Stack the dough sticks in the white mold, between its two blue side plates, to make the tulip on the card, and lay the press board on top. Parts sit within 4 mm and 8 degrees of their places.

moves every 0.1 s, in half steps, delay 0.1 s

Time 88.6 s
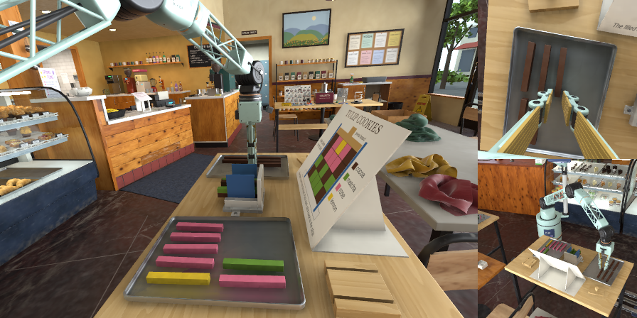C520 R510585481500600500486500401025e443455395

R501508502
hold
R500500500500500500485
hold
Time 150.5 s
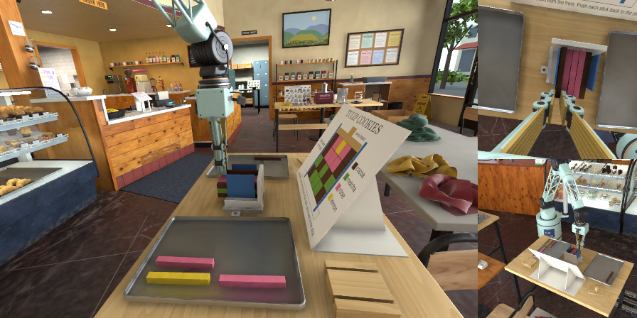C520 R482569422500600500484500401012e423406356

hold
R500500500500500500509
hold
hold
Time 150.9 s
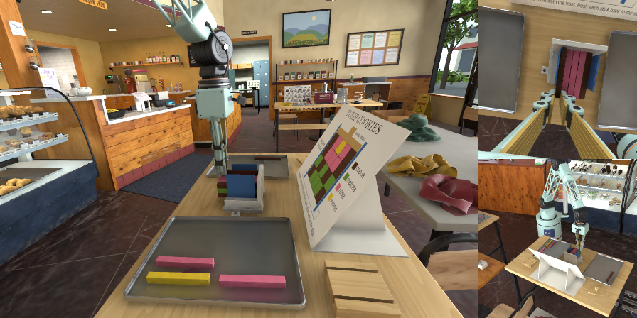C520 R482569422500600500484500401012e423406356

hold
R497500499
R480498502
R465496512500500500504
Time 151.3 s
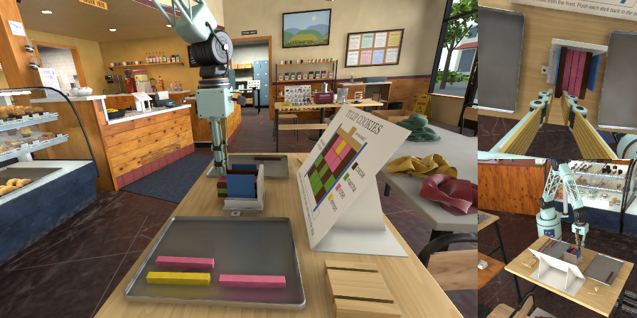C520 R482569422500600500484500401021e423406356

R473502537
R496512563
R511520584498502501500
R519520594
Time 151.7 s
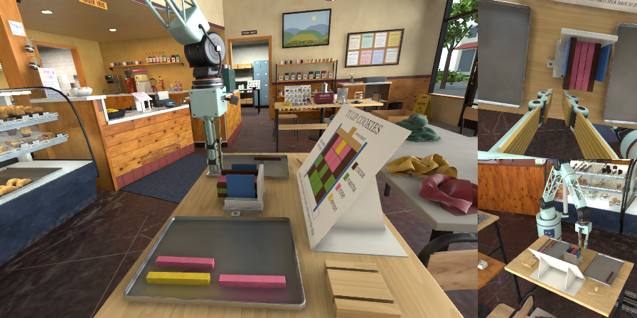C520 R477569427500600500484500401025e421407360

R530518596502502499500
R538514596
R547510591504502500500
R553510589504502500500
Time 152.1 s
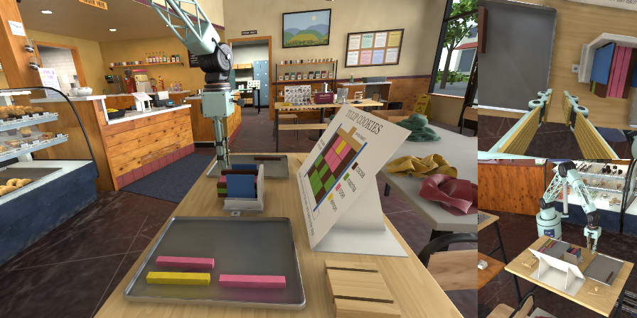C520 R483573450500600498483498402025e426420374

R555510588
R555510588505502497500
R557510587
R557510587
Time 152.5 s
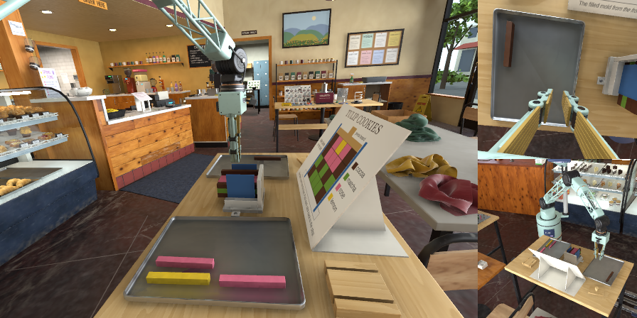C520 R493575467499600498482498402025e433435386

R557510587503502498500
R557510587
R551514581
R541518573
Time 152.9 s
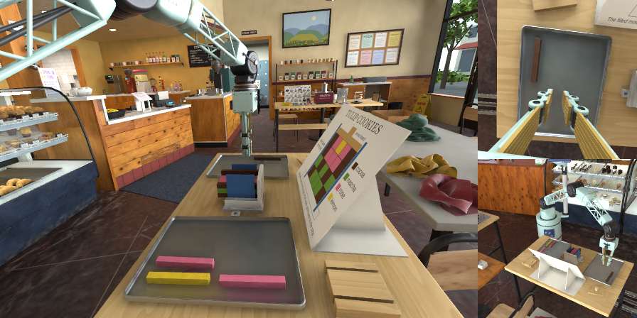C520 R504576485498600498480498402025e441457398

R532518558
R525518541
R513508522
hold
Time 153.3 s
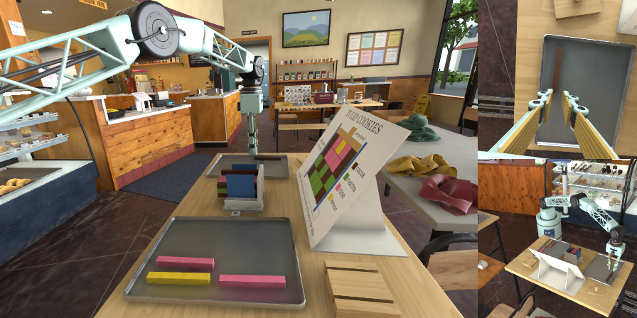C520 R512580500499600498480498402025e445478407

hold
R502500499
hold
hold
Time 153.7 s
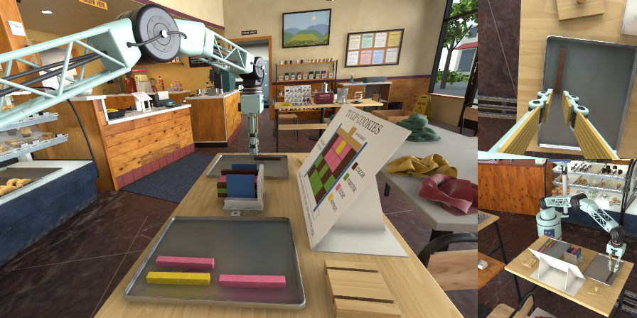C520 R513580501500600499480499402025e445478407

R503498501
R504498502
hold
hold
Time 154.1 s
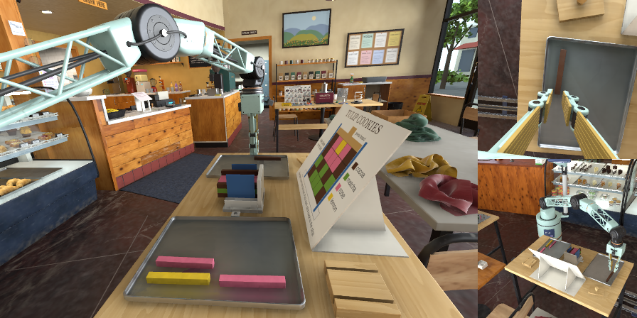C520 R513580501500600500480500402025e445478406

hold
R500516500
R500530500
R501534502
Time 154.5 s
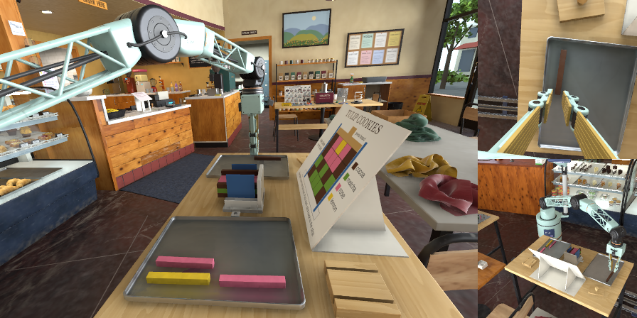C520 R513580502500600500480500402025e446478407

R500524500
R500512500
R500504500
hold
